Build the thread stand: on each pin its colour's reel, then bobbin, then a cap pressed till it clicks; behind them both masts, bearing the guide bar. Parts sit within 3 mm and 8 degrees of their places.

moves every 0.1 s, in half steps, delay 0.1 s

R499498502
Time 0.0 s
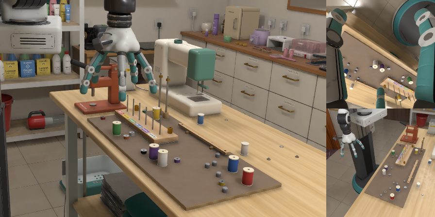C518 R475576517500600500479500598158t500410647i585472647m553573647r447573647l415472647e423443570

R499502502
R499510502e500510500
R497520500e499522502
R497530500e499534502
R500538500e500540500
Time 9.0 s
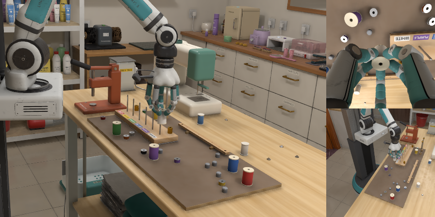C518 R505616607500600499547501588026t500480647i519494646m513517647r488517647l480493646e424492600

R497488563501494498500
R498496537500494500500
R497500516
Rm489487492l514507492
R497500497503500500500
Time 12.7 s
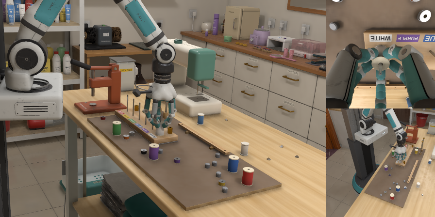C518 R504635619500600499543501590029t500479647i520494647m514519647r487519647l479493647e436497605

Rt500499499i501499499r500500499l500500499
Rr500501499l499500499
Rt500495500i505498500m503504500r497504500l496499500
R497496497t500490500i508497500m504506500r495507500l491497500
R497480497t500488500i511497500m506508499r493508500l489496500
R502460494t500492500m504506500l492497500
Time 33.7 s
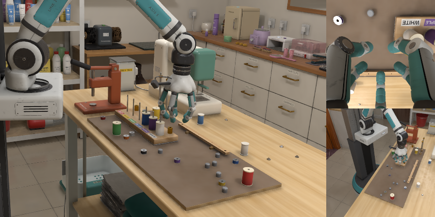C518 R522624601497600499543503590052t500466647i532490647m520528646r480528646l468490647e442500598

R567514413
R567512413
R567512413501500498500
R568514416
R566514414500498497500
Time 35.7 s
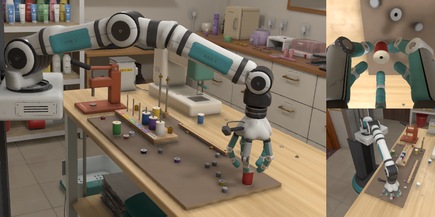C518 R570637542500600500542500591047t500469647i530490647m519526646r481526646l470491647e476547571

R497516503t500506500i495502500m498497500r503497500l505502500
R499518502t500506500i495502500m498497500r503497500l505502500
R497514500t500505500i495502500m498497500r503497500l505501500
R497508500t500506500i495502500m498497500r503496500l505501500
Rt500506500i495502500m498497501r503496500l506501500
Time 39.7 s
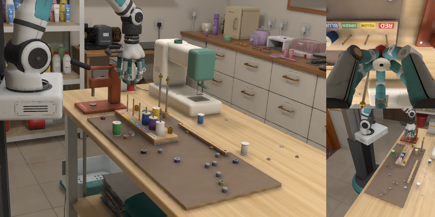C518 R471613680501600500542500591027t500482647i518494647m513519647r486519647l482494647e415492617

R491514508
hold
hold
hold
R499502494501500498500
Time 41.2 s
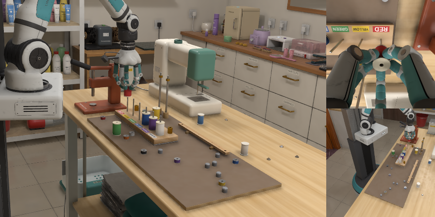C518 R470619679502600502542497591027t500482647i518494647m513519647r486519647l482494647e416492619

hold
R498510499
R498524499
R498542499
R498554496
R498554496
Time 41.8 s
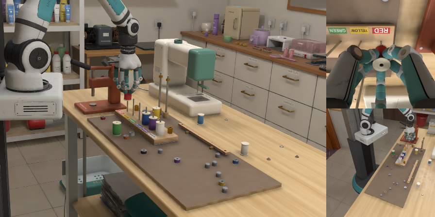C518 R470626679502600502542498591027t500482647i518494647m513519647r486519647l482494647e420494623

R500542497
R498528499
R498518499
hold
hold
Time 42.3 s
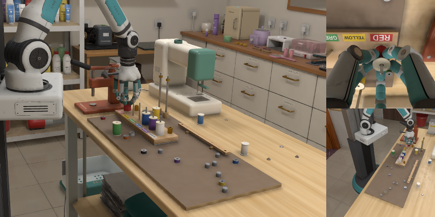C518 R470635679502600502542498591027t500482647i518494647m513519646r486519647l482494647e423497627

hold
Rt499508496i489504494m493490494r508490494l513503493
R500500497500498500500t500503499i496502498m498497498r503496498l505501498
Rt500499500i501500500m500501500r499500500l499500500
Rr499500500
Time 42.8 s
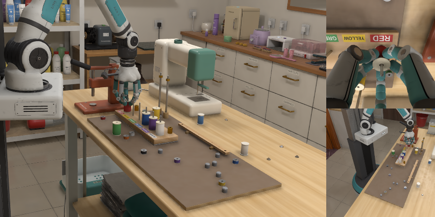C518 R470635679502600502541498591028t500481647i519494647m514519647r486520647l481494647e423497627

Rt500499500m500501500r499500500
Ri501500500r500501500l499499500
R498498499t500497500i503499500m502502500r499502500l497499500
R498496499t500491499i507498499m504505499r496506499l493497499
R498480499t500488499i509497499m506508499r494507499l491497499
R499460494t500489500i510497500m507509500r494508500l490497500
R497440479m504506500r496505500l493498500
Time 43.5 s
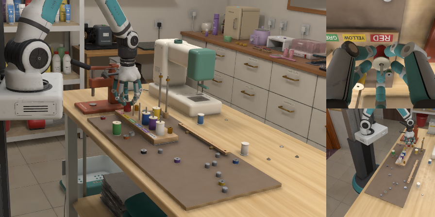C518 R470633679502600502541498591046t500470646i526491646m518526646r481526646l473491647e421496625

R493432458t500497500m502502500r499502500
R491458427m500499500r500499500
R490490400499500502500m499498501r501498500
R489510392
R487518390499502502500m499499500r501499500
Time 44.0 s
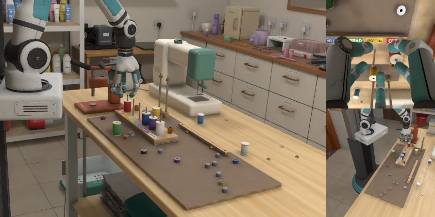C518 R468623662502600502541498591053t500466647i532490647m521528647r479528647l468490647e412490610

R487520390
R487520390496500502500
R488528399
R491538414
R495540446
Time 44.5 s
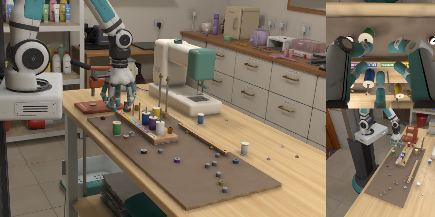C518 R465630634500600501542499591052t500466647i532490647m520528646r480527646l468490647e409488603

R499534476499502502500
R501520493
R500506497498500499500
hold
hold
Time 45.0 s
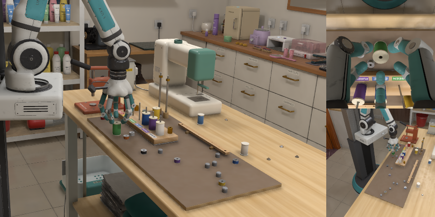C518 R465636629500600500542500591052t500466647i532490647m520528646r480527646l468490647e413489605

R498506499t500502500i498501500m499499500r501499500l502500500
R498514499t500505500i495502500m497496500r503496500l505501500
R500518500
R501518498t500505500i495501500m497496500r503496500l505502500
R500514497t500505500i495501500m497496500r503496500l505502500
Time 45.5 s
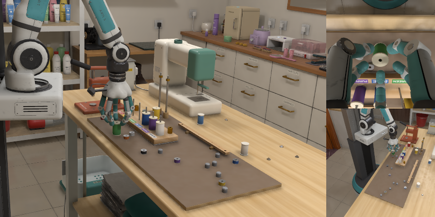C518 R465639629500600500542500591044t500470647i528491647m518524646r482524647l472491647e417490607

R500508497t500505500i495501500m497496500r503496500l505502500
Rt500505500i495502500m497496500r503496500l505502500
Rt500505500i495502500m497496500r503496500l505502500
Rt500505500i495502500m497496500r503496500l505502500
R498496499t500505500i495502500m497496500r503496500l505502500
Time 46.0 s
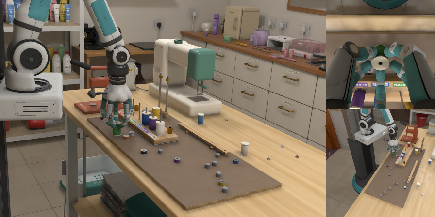C518 R465641629500600500542500591030t500478647i522493647m514519647r486519647l478493647e418490607

R500484500t500501500i499500500m497496500r501500500l501500500
R503470503t500502499i495501498m498497499r503496498l505501498
R516454521500498500500t500506496i489503494m495492495r506491494l511503494
R529444540500496500500t500511494i484505491m492488492r509487492l516505491
R539438553500496500500t500512494i483506490m491488491r510486491l517505490
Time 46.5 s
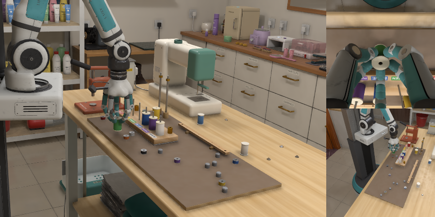C518 R467633633500600500541500591026t500479646i520493647m512517647r487517647l480494647e412489605

R542438559502496501500t500511495r510487492l516505491
R545440561502496501500i484506491
R545442561500496500500
R544446557500496500500l516504492
R537456549500496500500
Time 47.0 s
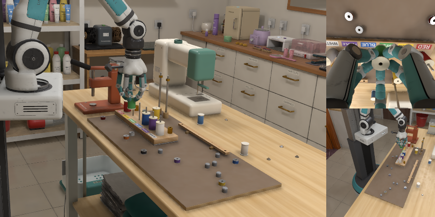C518 R479617649500600500538500593025t500480646i519493647m512517646r487517646l480494647e413489608

R526480532
R513504516503498500500
R503508505
hold
hold
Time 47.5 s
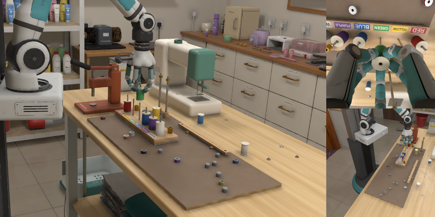C518 R484615656500600500536500593025t500480646i519493647m512517646r487517646l480494647e416491610

hold
R498502496
R498506496497500500500
R498510496
R498510499
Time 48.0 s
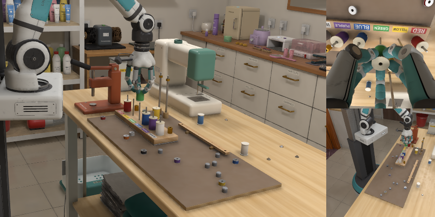C518 R484616655500600499536501593025t500480646i519493647m512517646r487517646l480494647e417491611

R498508496
R498508496i485507492l517503492
R497508497
R498504499
hold
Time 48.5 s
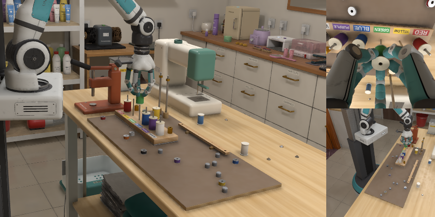C518 R484618655500600499536501593025t500480646i520494647m512517646r487517646l480494647e418491612

hold
R498510496
R500524497
R498542499
R498554499
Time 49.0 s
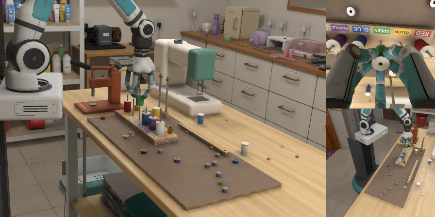C518 R484622655500600499536501593025t500480646i520494647m512517646r487517646l480494647e422493614

R498552499
R498544496
R498530496
R498518499
Ri484506492m492488493r511488493l517504491
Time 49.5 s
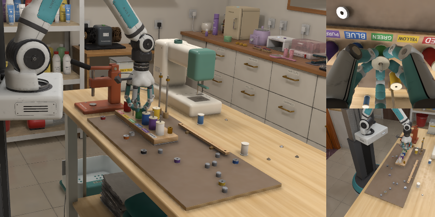C518 R484635655500600499536501593025t500480646i520494647m512517646r487517646l480494647e428496618

hold
hold
Rt500508496i488504494m493491495r508491494l513503493
R498500496500498500500t500503499i496502498m498497498r503497498l504501498
Rt500499500i501500500m500501500r499500500l499500500
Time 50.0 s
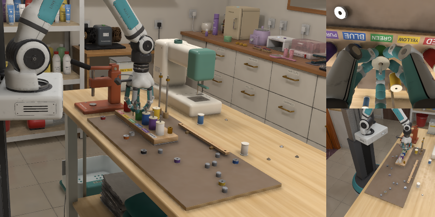C518 R484635655500600499536501593026t500480646i520494647m512517646r487518647l480494647e428496618

hold
R498500499t500499500i501500500m500501500r499500500
Rt500499500r500501500l499499500
Rt500497500i503499500m502502500r499503500l497499500
R498496499t500493499i507498499m504505499r497506499l493497499
R500480497t500492500i507498499m505506500r496506499l493497499
R498460499m503504500r497504500
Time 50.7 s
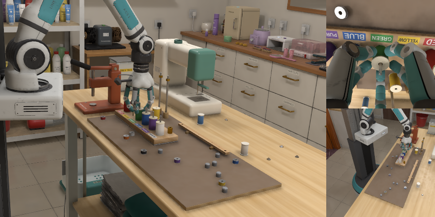C518 R484634655500600499535501594039t500473646i526492647m516522646r484523646l474492646e427495618

R495436512501496496500l498499500
R493426530502492494500
R494450563504488493500
R504484589503486490500
R537510580503486490500
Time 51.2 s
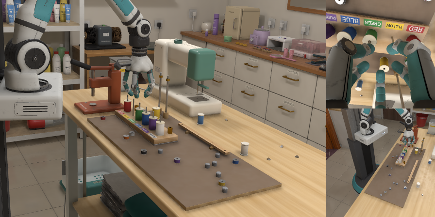C518 R484621668506600501528497596044t500470647i529491646m517524646r482525647l471491646e420493617

R570524556505486491500
R571548530506484490500
R551566517506486490500
R526560506505488491500
R513542500504492493500
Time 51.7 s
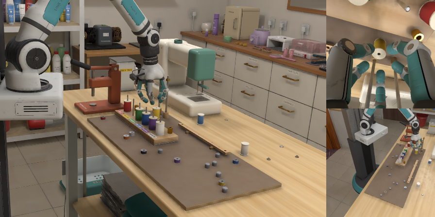C518 R498634678514599506514492599044t500470647i529491646m517524646r482525647l472491646e433501627

R503522497
hold
hold
hold
R503504497
R503510497
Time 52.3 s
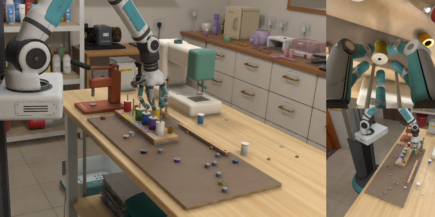C518 R499637678515599507513491599044t500470647i529491646m517524646r482525647l472491646e434503628

R501516498
R503516500
R501514498
R500508497
R498502499
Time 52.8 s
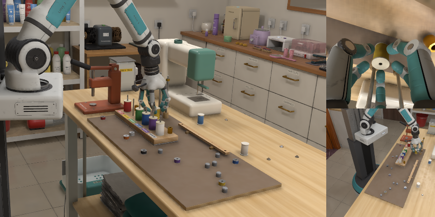C518 R500641678515599507513491599044t500470647i529491646m517524646r482525647l472491646e437505630

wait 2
R500498497
Rt500502500i499500500m500499500r501498500l501500500
Rt500505500i495501500m498497500r503496500l504501500
R498498499t500505500r503496500
Rt500505500m497497500r503496500l504501500
Rt500505500i495502500m497497500r503495500l505502500
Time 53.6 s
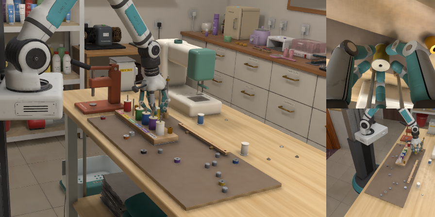C518 R500642678515599507513491599036t500474647i525492647m516521646r484521647l475492646e437505630

Rt500505500m497497500r503496500
Rt500505500i495502500m498496500r504495500l505502500
Rt500501500i495502500m498496500r501499499l505502500
Ri495502500m501500500l505501500
Rt500505498i496501498m497496498r504495497l504501498
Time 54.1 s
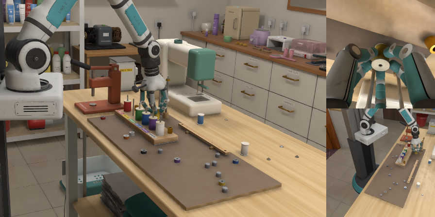C518 R500642678515599507513491599030t500478647i520494648m514519647r486519647l480493648e437505630

Rt500509496i491503495m494492495r508489495l509503495
Rt500510496i490503494m492490494r509488494l510503494
R498496499i489503494m493490494r508489494
R495482496501504498500t500509496
R490460494501508498500l510504495
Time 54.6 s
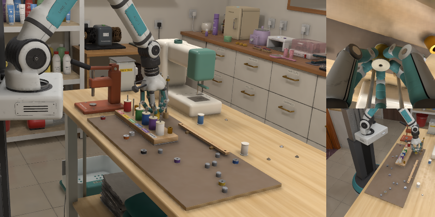C518 R500641678515599507513491599027t500480647i520494647m513518646r488517647l481493646e436504630

R478434489500516500500t500509495
R464416481499522502500t500510495i488504493m493490494r508489493l510504494
R446412474500524500500m493489494r508488493l511505494
R433420468500526500500t500511495i486504492m492487493r509487492l512505493
R426434464499526502500t500512494i485504492m491487492r509486492l513505493
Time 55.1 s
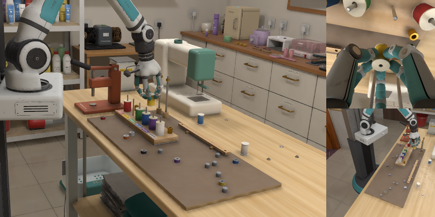C518 R490622674517598504531490595026t500480647i520494646m513518646r488517647l481494646e420493618

R429450464499526502500
R449478473499520502500
R472502484499514502500
R488510493
R497504497
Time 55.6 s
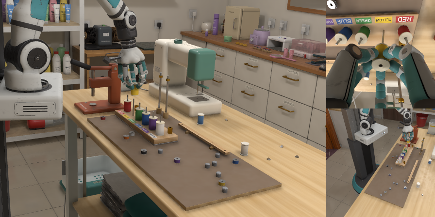C518 R477615668517599500548491588026t500480647i520494646m513518646r488517647l481494646e410489611

hold
hold
hold
R500502497500500503500
R500508497501500506500
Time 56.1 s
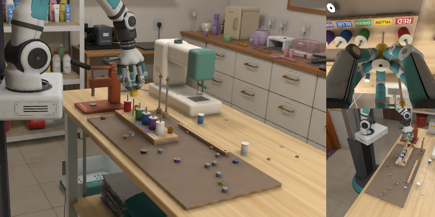C518 R477616668516599500548492588026t500480647i520494646m513518646r488517647l481494646e411490612

R500510497m492487492l513506492
R500510497
R498510499
R498510499
hold
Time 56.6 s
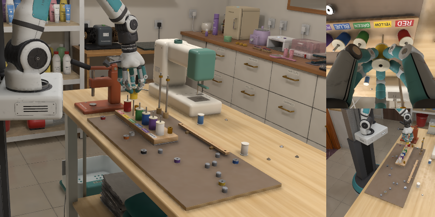C518 R477619668514599500548493588026t500480647i520494646m513518646r488517647l481494646e413490613

hold
hold
R500510497
R500526497
R498544499
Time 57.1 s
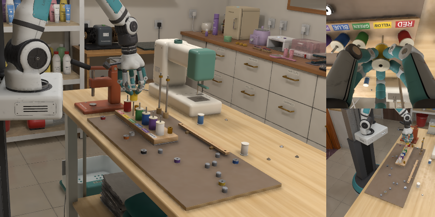C518 R477622668514599500548493588026t500480647i520494646m513518646r488517647l481494646e415491615

R498554499
R500552497
R500544497
R497530497
R497518497m492486492l512507493
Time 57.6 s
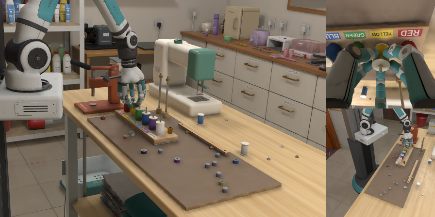C518 R477635668514599500548493587026t500480647i520494646m513518646r488517647l481494646e421495622

hold
hold
hold
R500498497500498500500t500509496i488504494m494490495r506489495l509505495
Rt500503498i496501498m498496498r502496498l503502498
